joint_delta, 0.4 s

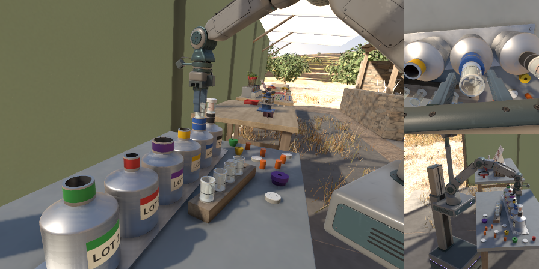R joints -22 44 -6 71 4 65 -20, 653 194 219, 0 -1 -100, 59 -81 1, 51. Torso joints 519. Base. Camera 16 622 338, 79 -55 -27, -56 -83 6

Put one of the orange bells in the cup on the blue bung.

R512463499499497538489500 B500500500
